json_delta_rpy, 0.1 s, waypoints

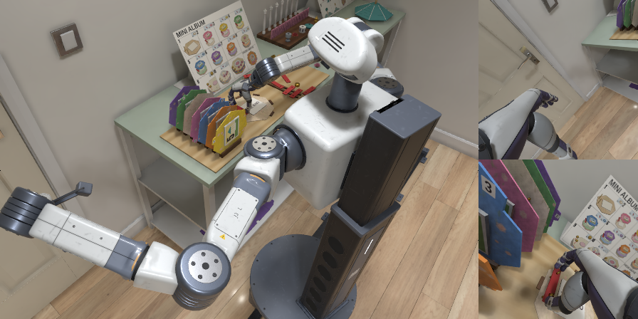R 525 -36 59, -1 2 -100, 97 25 0, 57, tips 14 10 125, 24 81 125, 6 84 125, -10 43 56, -22 42 51. L 229 703 223, 0 0 -100, -100 0 0, 96, tips 15 12 123, 21 -106 124, 4 -106 125, -13 -107 122, -28 -104 102. Base. Camera -374 631 925, 55 -41 -72, -58 -81 1

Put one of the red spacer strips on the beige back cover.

{"right": {"position": {"x": -0.1, "y": -0.4, "z": -23.3}, "rotation": {"roll": 1.4, "pitch": 0.6, "yaw": 0.0}, "grip": 0.45, "thumb": {"thumb_x": 1.2, "thumb_y": 12.7, "thumb_z": -1.1}, "index": {"index_x": -0.8, "index_y": -6.2, "index_z": -0.8}, "middle": {"middle_x": -0.1, "middle_y": -6.1, "middle_z": -1.0}, "ring": {"ring_x": -0.1, "ring_y": -0.6, "ring_z": 0.2}, "little": {"little_x": 1.0, "little_y": -1.3, "little_z": 1.2}}, "left": {"position": {"x": -0.2, "y": -0.2, "z": -0.2}}}
